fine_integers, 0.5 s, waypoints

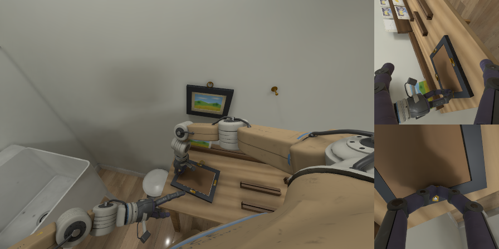R 411 -209 36, 1 1 -100, -23 97 1, 0, tips 0 -6 145, 0 5 144. L 255 -88 148, -18 -85 -49, 1 50 -87, 126, tips 0 75 146, 0 -74 147. Base. Head -31 43. Camera 82 -40 741, 62 -38 -69, -52 -85 0
41133,-20864,3591,-3673,31107,124,0,0,-624,14468,0,549,14430,25501,-8769,14771,-1435,-25857,14958,12610,0,7457,14601,0,-7408,14653,0,0,0,-5488,7586

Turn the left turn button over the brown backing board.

41828,-22253,3008,-10474,29583,-100,0,0,-449,14345,0,54,14359,25615,-8807,14761,-1428,-25849,14953,12610,0,7458,14600,0,-7410,14652,9,-7,0,-5474,7596
